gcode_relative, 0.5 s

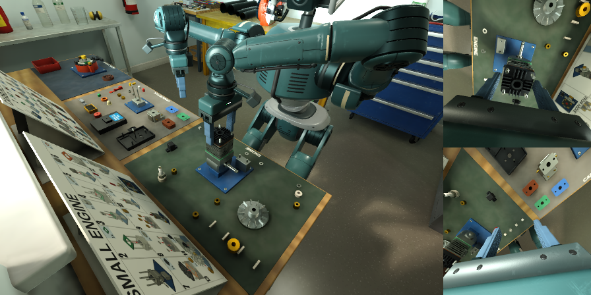R 372 -232 187, 0 1 -100, -54 -84 -1, 68. L 438 7 160, 0 -1 -100, 100 -3 0, 69. Base. Camera 791 319 528, -56 -49 -67, -67 74 2

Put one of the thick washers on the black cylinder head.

T2 G91 G1 X-25.4 Y2.5 Z55.7 A0.0 B0.0 C-7.0 S68.7
